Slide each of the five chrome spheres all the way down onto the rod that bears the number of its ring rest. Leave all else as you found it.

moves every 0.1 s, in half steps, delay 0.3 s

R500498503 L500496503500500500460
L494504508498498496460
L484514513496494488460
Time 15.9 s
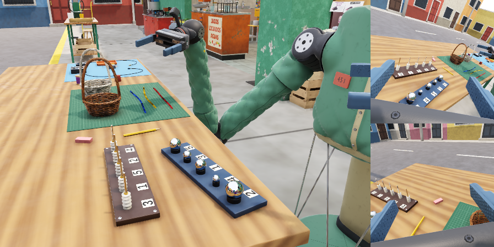C522 R470534498436515424423484562110e533642574 L555527356412507547546487588110e678623320

L473524518495490479468
L466528520495486472500
L465532522493482468500
L467532519493482468500
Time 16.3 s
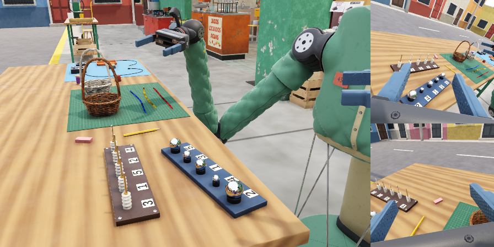C522 R470534498436515425423484562110e533642574 L551530357411515543541485590050e679617316

L470532518493482468500
L468534517493482465500
L470534518493482465500
R502498504 L472534519491482467500
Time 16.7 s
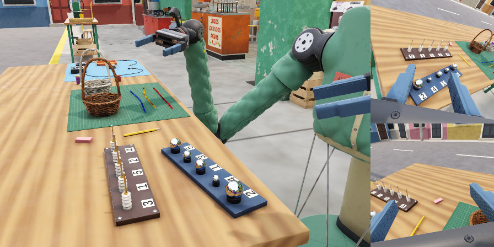C522 R470534498436515425423484562110e533642574 L543537361412537531526481595050e677601307

L472532519493482468500
L473532518494482467500
L473534518493482465500
L476534517491484467500
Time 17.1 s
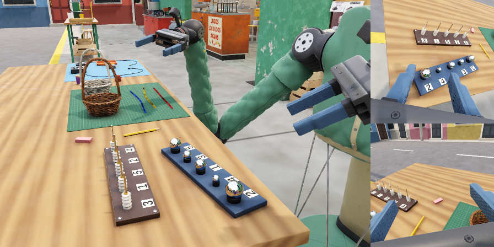C522 R470534498436515425423484562110e533642574 L537545364421558518508482598050e663591302

L476534520493484468500
R502498501 L477534518494482467500
L477534518493482468500e416480515
L477536516491482467500e428462508
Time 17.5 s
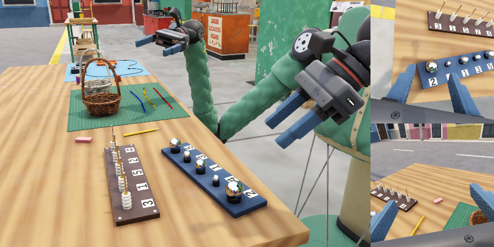C522 R470534498436515425423484562110e533642575 L531553367436576506492486599050e645587303

L477540518491484467500e440450502
R503496502 L476544520493484468500e446442501
L476552520496486475500e462444498
L478552517498492486500e485450494
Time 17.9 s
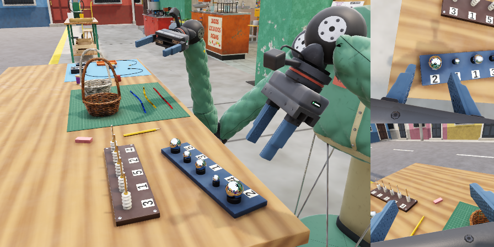C522 R470534498436515425423484562110e534642574 L526562371456590494477495597050e630579304

L486544510499496494500e500472493
L494530505e502494497
L499516502
hold
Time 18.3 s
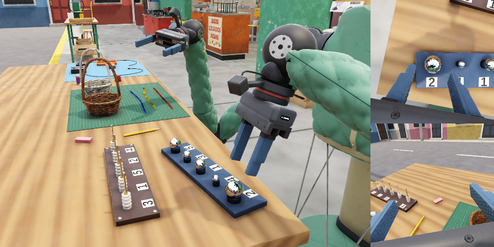C522 R470534498436515424423484562110e533642575 L521572374468594489470500595050e626570303

L502498501
hold
hold
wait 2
L502494501
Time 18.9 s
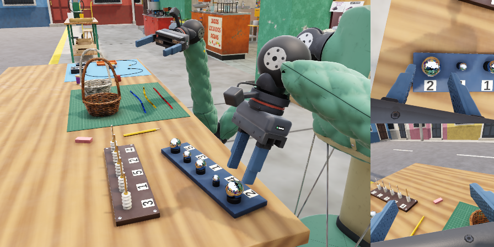C522 R470534498436515424423484562110e533642575 L521575374468594490470500595050e626569303

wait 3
L501508498
L500520497
L495532497
L491536496
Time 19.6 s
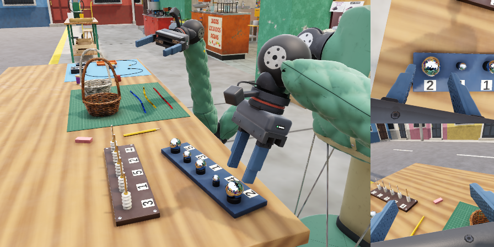C522 R470534498436515424423484562110e533642575 L521575374468594490470500595050e626569303

L491534496
L492526497
L496518499
L497510500
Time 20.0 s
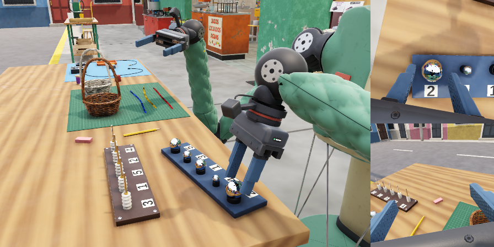C522 R470534498436515424423484562110e533642575 L519582373468594490470500595050e628573303

hold
L500498500
hold
hold
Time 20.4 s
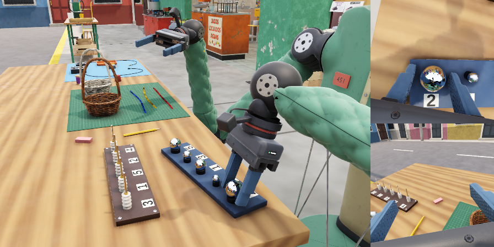C522 R470534498436515424423484562110e533642575 L518586373468594490470500595050e628574304

L502498501500500500460
L502498501500500500460
L502496501500500500460
L502496501500500500466
hold
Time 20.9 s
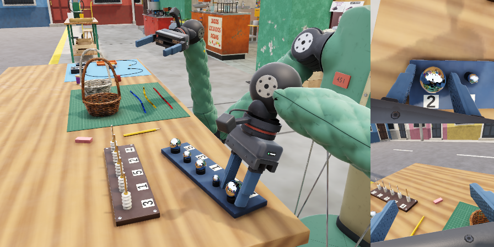C522 R470534498436515424423484562110e533642575 L518586373468594490470500595034e628574304

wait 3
L498482503
L489466509
L463456525500502500500
L436454543500504500500
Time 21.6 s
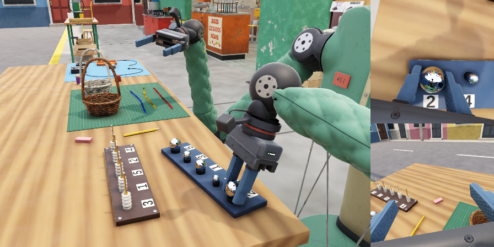C522 R470534498436515424423484562110e533642575 L517586373468594490470500595034e628574304

L418456555500508500500
R500498503 L415460558499512502500
L414464559499514502500
R504496501 L414466559499516502500
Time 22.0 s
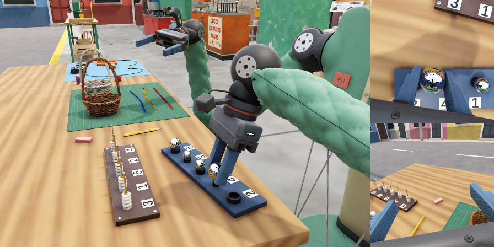C522 R470534498436515424423484562110e533642574 L505577380468594491473500596034e611571309

L413468558500516503500
R503496500 L411470557500516503500
L410472559502514501500
R503496500 L410474559500514500500
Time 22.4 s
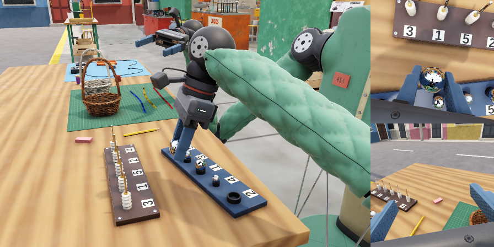C522 R470534498436515424423484562110e533642575 L489571391468594494482501598034e596568317

L415478555499510502500
L420482551500506503500
L433488543
L448496532
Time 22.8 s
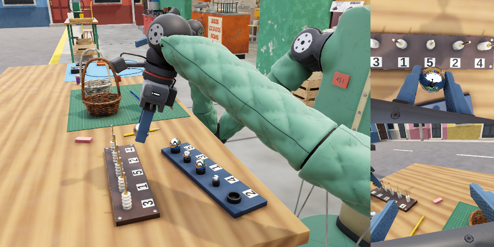C522 R469534498436515425423484562110e533642575 L469567403468595497492500600034e579563330

L466502520
L482506512
L494504505
hold
